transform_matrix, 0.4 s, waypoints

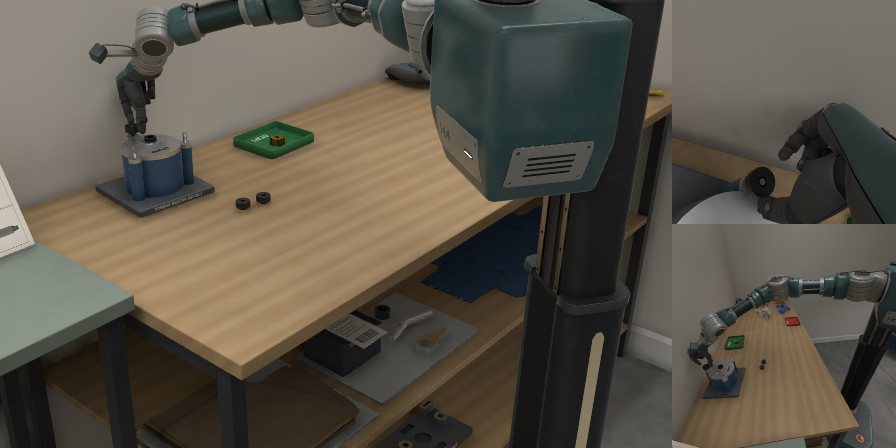R 467 -726 122, 0 0 -100, 32 -95 0, 27, tips 16 14 125, 15 69 125, 7 44 74, -10 40 66, -22 39 60. Base. Camera 515 958 731, -23 -86 -45, -97 26 1
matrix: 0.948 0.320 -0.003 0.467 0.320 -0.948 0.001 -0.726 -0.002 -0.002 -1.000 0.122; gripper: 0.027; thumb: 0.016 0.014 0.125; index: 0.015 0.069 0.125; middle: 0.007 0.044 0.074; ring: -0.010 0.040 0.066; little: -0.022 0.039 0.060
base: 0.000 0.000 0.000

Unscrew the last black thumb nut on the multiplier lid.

matrix: 0.948 0.319 -0.003 0.471 0.319 -0.948 -0.002 -0.703 -0.003 0.001 -1.000 0.121; gripper: 0.017; thumb: 0.014 0.024 0.124; little: -0.021 0.039 0.060
base: 0.000 0.000 -0.002
